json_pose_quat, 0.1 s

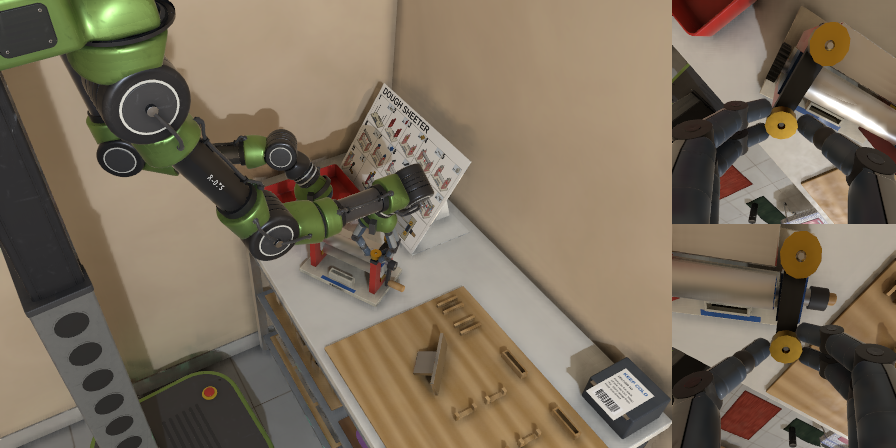R 543 -181 153, 0 0 -100, 61 -79 0, 21, tips 0 -20 146, 12 19 146, -12 19 147. L 472 -24 154, 0 0 -100, 74 -67 0, 21, tips 0 19 145, 12 -19 146, -12 -19 146. Base. Camera -94 -996 1223, 39 61 -69, 84 -55 0
{"right": {"position": [0.543, -0.181, 0.153], "rotation": [0.000, -0.946, -0.325, 0.000], "gripper": 0.021, "thumb": [0.000, -0.020, 0.146], "index": [0.012, 0.019, 0.146], "middle": [-0.012, 0.019, 0.147]}, "left": {"position": [0.472, -0.024, 0.154], "rotation": [0.000, -0.914, -0.405, 0.001], "gripper": 0.021, "thumb": [0.000, 0.019, 0.145], "index": [0.012, -0.019, 0.146], "middle": [-0.012, -0.019, 0.146]}, "base": [0.000, 0.000, 0.000]}

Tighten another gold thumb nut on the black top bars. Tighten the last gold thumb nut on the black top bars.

{"right": {"position": [0.544, -0.181, 0.153], "rotation": [0.000, -0.995, -0.097, 0.000], "gripper": 0.003, "thumb": [0.000, -0.007, 0.141], "index": [0.012, 0.010, 0.144], "middle": [-0.012, 0.009, 0.143]}, "left": {"position": [0.471, -0.024, 0.153], "rotation": [0.001, -0.983, -0.182, 0.001], "gripper": 0.015, "thumb": [0.000, 0.015, 0.143], "index": [0.012, -0.015, 0.145], "middle": [-0.012, -0.016, 0.145]}}
